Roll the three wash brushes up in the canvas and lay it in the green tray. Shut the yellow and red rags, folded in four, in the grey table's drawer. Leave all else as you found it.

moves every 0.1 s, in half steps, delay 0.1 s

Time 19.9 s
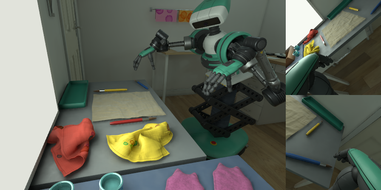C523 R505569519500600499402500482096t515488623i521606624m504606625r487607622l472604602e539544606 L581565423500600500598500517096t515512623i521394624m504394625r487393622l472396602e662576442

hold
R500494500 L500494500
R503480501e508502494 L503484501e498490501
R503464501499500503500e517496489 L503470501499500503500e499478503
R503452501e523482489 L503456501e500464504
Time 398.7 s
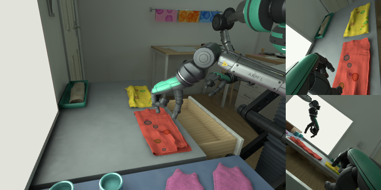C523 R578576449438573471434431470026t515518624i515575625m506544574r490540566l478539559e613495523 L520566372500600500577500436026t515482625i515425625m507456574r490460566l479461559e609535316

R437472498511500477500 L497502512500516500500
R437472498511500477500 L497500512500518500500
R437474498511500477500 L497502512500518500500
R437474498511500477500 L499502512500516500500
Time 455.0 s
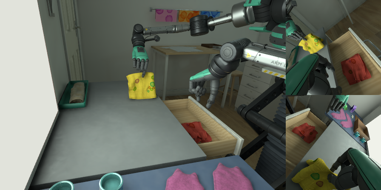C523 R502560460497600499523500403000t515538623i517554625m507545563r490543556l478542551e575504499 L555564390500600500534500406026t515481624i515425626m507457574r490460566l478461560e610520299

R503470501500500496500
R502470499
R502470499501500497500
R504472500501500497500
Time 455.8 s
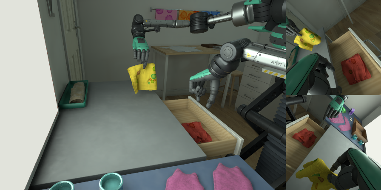C523 R503551461500600500523500403000t515538623i517554625m507545563r490543556l478542551e574501500 L555564390500600500534500406026t515481624i515425626m507457574r490460566l478461560e610520299

hold
hold
hold
hold
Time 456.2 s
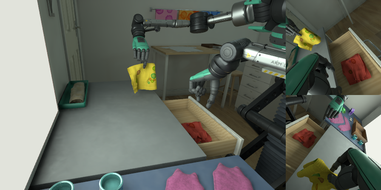C523 R503551461500600500523500403000t515538623i517554625m507545563r490543556l478542551e574501500 L555564390500600500534500406026t515481624i515425626m507457574r490460566l478461560e610520299

hold
hold
hold
hold
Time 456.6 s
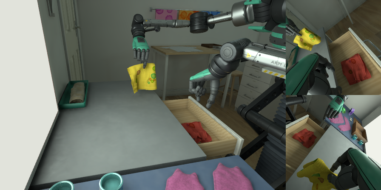C523 R503551461500600500523500403000t515538623i517554625m507545563r490543556l478542551e574501500 L555564390500600500534500406026t515481624i515425626m507457574r490460566l478461560e610520299

hold
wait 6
L500502500500496500500t501496500i500504500
L501504502500490500500t501494500i501506499
L503510505500480500500t500498500i500503500
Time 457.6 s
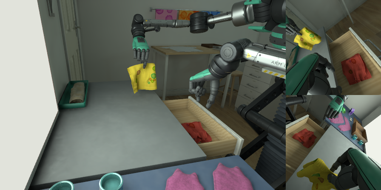C523 R503551461500600500523500403000t515538623i517554625m507545563r490543556l478542551e574501500 L555565390500600500537500407021t515479624i515428625m507457574r490460566l478461560e610521299

L502514508500474500500t500496499i500505499
L503516510501468502500t501490498i501511498m500500497r500500497l501499498
L503518510501466502500t500498500i500502500m499500500r500500499l501500500
L503518512500466500500t500503501i500496501r500500501
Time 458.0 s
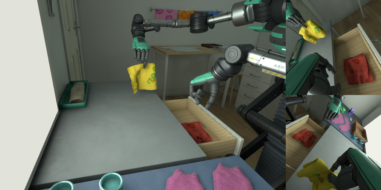C523 R503551461500600500523500403000t515538623i517554625m507545563r490543556l478542551e574501500 L556568392500600500556500417010t516471623i516436624m506457573r490460564l479461558e612524300

L503518510500466500500i499493501m500500502r500500502
L501516511500466500500
L501516511500466500500
L503518510500466500500
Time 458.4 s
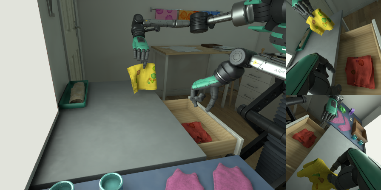C523 R503551461500600500523500403000t515538623i517554625m507545563r490543556l478542551e574501500 L556572394500600500575500434019t515477624i515430625m506457574r490460566l479461560e614530303

L503518512500468500500
L503518510500468500500
L503518510498466501500e503522525
L503518510498466501500
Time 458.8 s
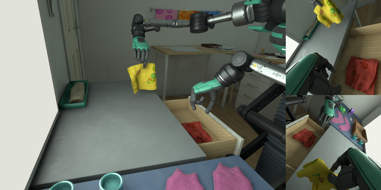C523 R503551461500600500523500403000t515538623i517554625m507545563r490543556l478542551e574501500 L557576396500600500589500454019t515477624i515429625m507457574r490460566l479461560e616535308

L501518511500466500500
L503518510500466500500
L503518510500466500500
L503522510500468500500
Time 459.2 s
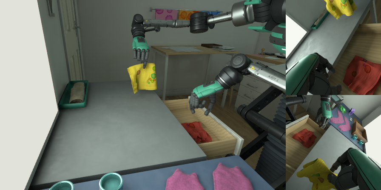C523 R503551461500600500523500403000t515538623i517554625m507545563r490543556l478542551e574501500 L557580398500600501597500477019t515477624i515429625m507457574r490460566l479461560e617540315

L500530509498468501500
L499538507498468501500
L498544505500470500500
L498548505500472500500
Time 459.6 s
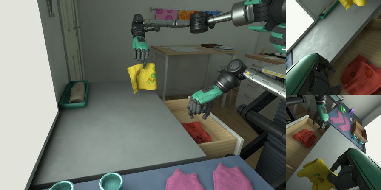C523 R503551461500600500523500403000t515538623i517554625m507545563r490543556l478542551e574501500 L557588400500600500600500500019t515477624i515429625m507457574r490460566l479461560e619545323

L495548504501472502500e507514532
L497550504500472500500e505512533
L497550504498474501500e506512535
L499550503498482501500e509510527
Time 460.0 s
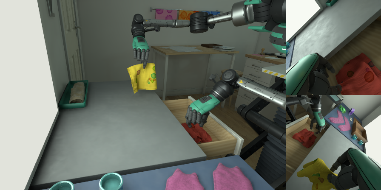C523 R503551461500600500523500403000t515538623i517554625m507545563r490543556l478542551e574501500 L556598401500600500598500520019t515477624i515429625m507457574r490460566l479461560e621548330

L498544501
L500534500
L500522500
L500510500
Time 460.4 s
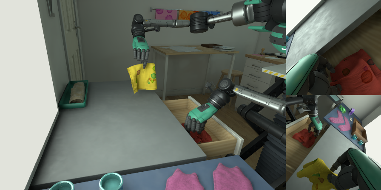C523 R503551461500600500523500403000t515538623i517554625m507545563r490543556l478542551e574500500 L556606401500600500597500523019t515477624i515429625m507457574r490460566l479461560e622549332

hold
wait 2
L500502500
L500504500
L500510500
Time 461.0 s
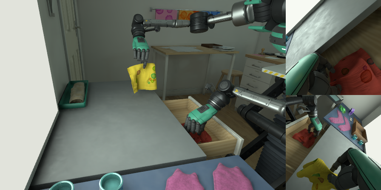C523 R503551461500600500523500403000t515538623i517554625m507545563r490543556l478542551e574500500 L556607401500600500597500523019t515477624i515429625m507457574r490460566l479461560e622549333

L502512499
L502512499
L500508500
hold
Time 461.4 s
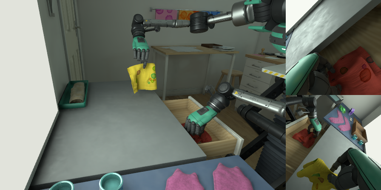C523 R503551461500600500523500403000t515538623i517554625m507545563r490543556l478542551e574500500 L556609401500600500597500523019t515477624i515429625m507457574r490460566l479461560e622549333

hold
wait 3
L500502500
L500504500
L500506500i499499501
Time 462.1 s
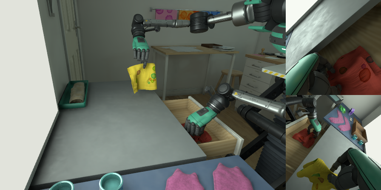C523 R503551461500600500523500403000t515538623i517554625m507545563r490543556l478542551e574500500 L555610401500600500597500523019t515477624i515430625m507457574r490460566l479461560e623549333

L502506499
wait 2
Li500499500
L500506500
hold
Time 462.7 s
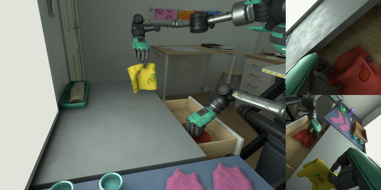C523 R503551461500600500523500403000t515538623i517554625m507545563r490543556l478542551e574500500 L556610401500600500597500523019t515477624i515430626m507457574r490460566l479461560e623549333

hold
Li500498500
hold
Lt501500500
hold
L502504499t501503500i500495500
L504504498
L504504500t501506501i500492500
L506504499t501507501i500493500
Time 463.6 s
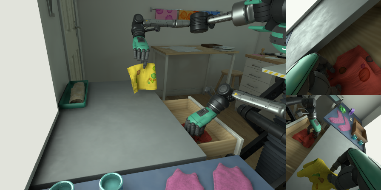C523 R503551461500600500523500403000t515538623i517554625m507545563r490543556l478542551e574500500 L556610401500600500597500523021t515478624i515427625m507457574r490460566l479461560e623549333

L507506501t501510501i500491500
L509506500t501510500
L510506502t500512500
L510506502t500511499i500500501
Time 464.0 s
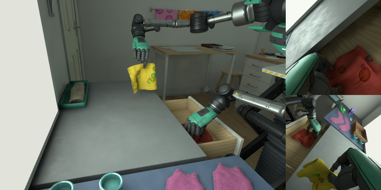C523 R503551461500600500523500403000t515538623i517554625m507545563r490543556l478542551e574500500 L557610401500600500597500523032t516484624i515418625m507457574r490460566l479461560e623549333

L510504502t500512499i500499500
L510504502
L509504500t501510500i500496500
L509504500i500497500
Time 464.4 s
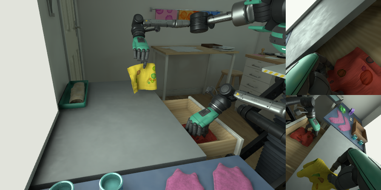C523 R503551461500600500523500403000t515538623i517554625m507545563r490543556l478542551e574500500 L558610402500600500597500523043t515494623i515417625m507457574r490460566l479461560e624550333

L507504501t500505500
Lt500502500
Lt500499501
Lt500498501
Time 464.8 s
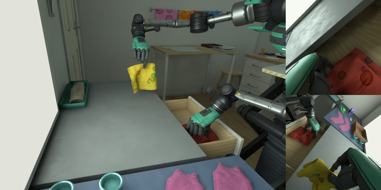C523 R503551461500600500523500403000t515538623i517554625m507545563r490543556l478542551e574500500 L559610402500600500597500523047t515497624i515414625m507457574r490460566l479461560e624550333

Lt500497501
Lt500496500
L502506499t500496500
R502498499 L502502499t500496500i500501500
R505498502 L501498497t500495500
R512498505 L499488498t500495500
R518498509 L500476500i500504500m500500499
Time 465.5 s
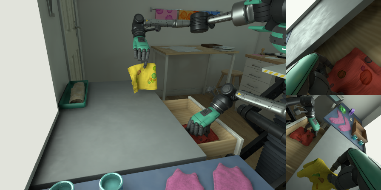C523 R504551461500600500523500403000t515538623i517554625m507545563r490543556l478542551e576500501 L559609402500600500597500523043t515493624i515415625m507457574r490460566l479461560e625550333

R525498510 L500466500t501490500i501512499m500500497r500500498l500499498
R529498513 L500464500t501482499i501519498r500500497l500500497
R529500515501502497500 L501466497500502500500t500499500i500501500m500500501r500500501l500500501
R529500515 L501470497500504500500t499500500i499497501r500500502l500500502
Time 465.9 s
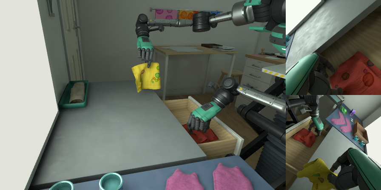C523 R509550464500600500523500403000t515538623i517554625m507545563r490543556l478542551e580499506 L559602402500600500597500522022t516480624i516430624m507457572r490460564l479461558e624549332

R529500515 L500472496500508500500t499503500r500500502l500500502
R530500516 L500472496500512500500
R533502517 L500476496500516500500
R533502517 L500478496500518500500e489488474
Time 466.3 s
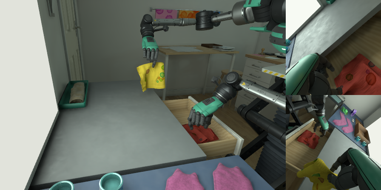C523 R516551467501600500522500402000t515538623i517554625m507545563r490543556l478542551e586497511 L559597401500600500599500514029t515484624i515423626m507457574r490460566l479461560e623548328

R533502517 L500480496500518500500
R531502518 L501480493500516500500
R531502518 L501480493500516500500
R534502519 L499478494500516500500
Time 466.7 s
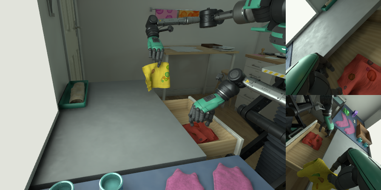C523 R522551471500600500522500402000t515538623i517554625m507545563r490543556l478542551e592494516 L559593400500600500600500502029t515484624i515423626m507457574r490460566l479461560e622546323

R534502519 L500480496500518500500
R531502518 L499480494500518500500
R531502518 L499480494500516500500
R531502518 L501480493502516499500
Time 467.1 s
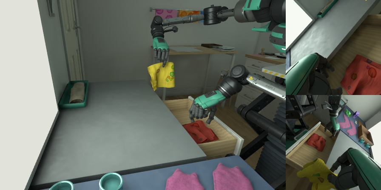C523 R529552475500600500522500402000t515538623i517554625m507545563r490543556l478542551e599490519 L559588398499600500599500490029t515484624i515423626m507457574r490460566l479461560e621544319

R533502517 L502480495502516499500
R533500517 L501480493500516500500
R532502520 L499480494500518500500
R531502518 L499480494500518500500
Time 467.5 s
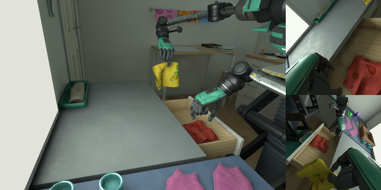C523 R536552479500600500522500402000t515538623i517554625m507545563r490543556l478542551e605484522 L559584397500600500597500477029t515484624i515423626m507457574r490460566l479461560e620541314

R528504517 L499480494500516500500
R525506515 L501480493500516500500
R521510512 L500480491500520500500t500498500i500503499e492480475
R518512509 L497482490500524500500t501493500i501508499m500500499r500500499l500500499e489476472
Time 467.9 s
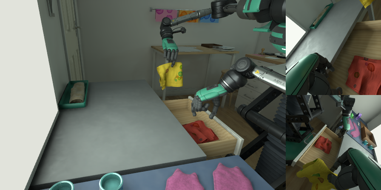C523 R541554482500600500522500402000t515538623i517554625m507545563r490543556l478542551e609480523 L559580396499600500594501465028t515483624i515424625m507457574r490460566l479461560e619538310

R512514505 L497482490500528500500t500498500i500502500m499500500r499500500
R506516504 L497482490500528500500i500499500r499500500l501500500
R504518503 L497482488500528500500m500500501r500500501
R501520502 L497482488500530500500i500498500
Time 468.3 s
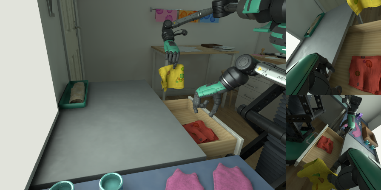C523 R543557483501600500522500402000t515538623i517554625m507545563r490543556l478542551e609480523 L559577394499600500585500447025t515481624i515426625m506457574r490460566l479461559e617533304

R501520502 L497482488500530500500
R501520502 L497482488502528499500
R501520502 L497482488502528499500
R501522502 L497482488500530500500
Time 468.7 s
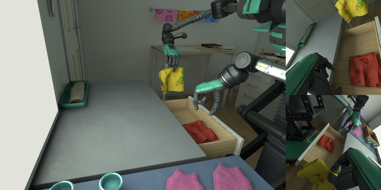C523 R543562483501600500522500402000t515538623i517554625m507545563r490543556l478542551e608481523 L558573391499600500572501430026t515481624i515425625m506457575r490460567l479461560e616528300

R500522500 L497482488500530500500
R500520500 L497482488500530500500
R501520502 L498482487500528500500
R503520501 L498482487500528500500
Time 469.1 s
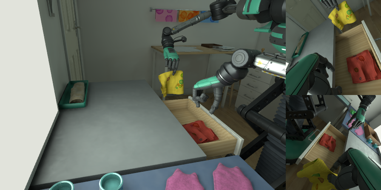C523 R543566483501600500522500402000t515538623i517554625m507545563r490543556l478542551e607483523 L557569389499600500555501416026t515481624i515425625m506457575r490460567l479461560e614523297

R503520501 L497484488499528498500
R501518502 L497484488499528498500
R500516500 L498486492500524500500
R500510500 L496490493500516500500
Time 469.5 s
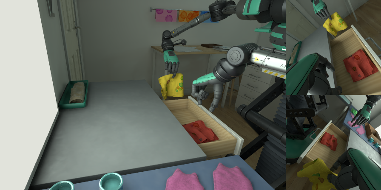C523 R543570483501600500522500402000t515538623i517554625m507545563r490543556l478542551e606484522 L557566387499600500538500407026t515481624i515425625m506457575r490460567l479461560e613519295

R500506500 L498494496500510500500e495488498
hold
hold
hold
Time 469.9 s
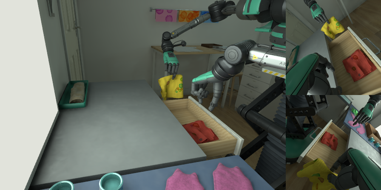C523 R543571483501600500522500402000t515538623i517554625m507545563r490543556l478542551e606485522 L556565386499600500534500406026t515481624i515425625m506457575r490460567l479461560e612518295

hold
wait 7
R501502497
R502504495
R502508490
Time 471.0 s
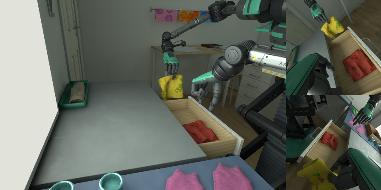C523 R543571483501600500522500402000t515538623i517554625m507545563r490543556l478542551e606485522 L556565386499600500534500406026t515481624i515425625m506457575r490460567l479461560e612518295

R502512486
R504512480501500502500
R505508478503500501500
R506504475503500501500
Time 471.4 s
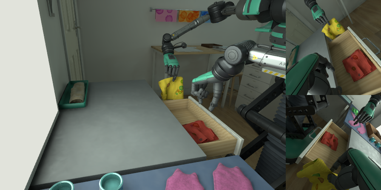C523 R544574480500600501522500402000t515538623i517554625m507545563r490543556l478542551e605486522 L556565386499600500534500406026t515481624i515425625m506457575r490460567l479461560e612518295

R506502475503500501500
R506500475505498502500
R506500475
R506500475503500501500
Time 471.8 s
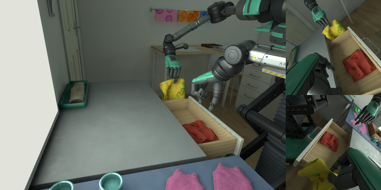C523 R545574475499600504523504403000t515538623i517554625m507545563r490543556l478542551e605486522 L556565386499600500534500406026t515481624i515425625m506457575r490460567l479461560e612518295

R507500474503500501500
R507500474505500502500
R506502472
R506502475503500501500
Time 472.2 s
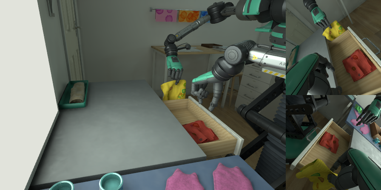C523 R546575470499600507523507403000t515538623i517554625m507545563r490543556l478542551e604487522 L556565386499600500534500406026t515481624i515425625m506457575r490460567l479461560e612518295

R506504475503500501500
R506504475504500500500
R507504474504500500500
R506504475
